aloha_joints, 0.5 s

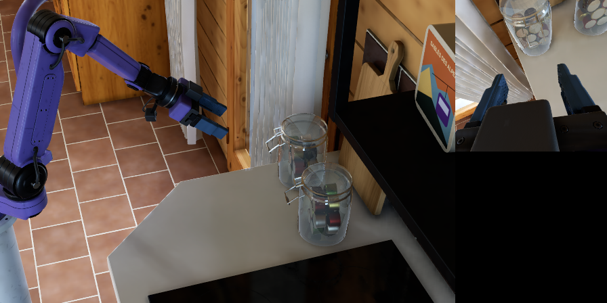R joints -5 -70 19 121 -98 33 132, 360 410 171, 68 44 -59, 50 -86 -6, 70. Camera 1033 -802 1173, -37 69 -62, 88 47 0
[-0.095, -1.216, 0.332, 2.107, -1.704, 0.578, 2.299, 0.74]

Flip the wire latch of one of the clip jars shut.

[0.128, -1.407, 0.637, 2.010, -2.310, 0.807, 2.751, 0.74]
